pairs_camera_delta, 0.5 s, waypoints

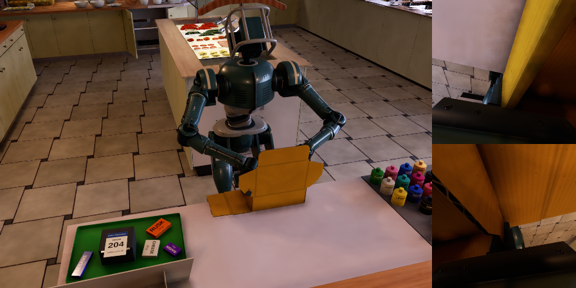R 126 209 1642, -8 56 83, -98 12 -18, 2. L 360 183 1689, -5 70 71, -97 13 -20, 10. Base. Camera 1790, -2 -87 -50

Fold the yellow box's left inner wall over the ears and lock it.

R: position x=-3 y=-2 z=+0 rotation rx=-0.7 ry=-0.5 rz=+0.8 grip=+24 | L: position x=+0 y=+3 z=+3 rotation rx=+1.3 ry=-0.2 rz=+0.2 grip=-10 | base forward=+0 left=+0 turn_left=+0.0
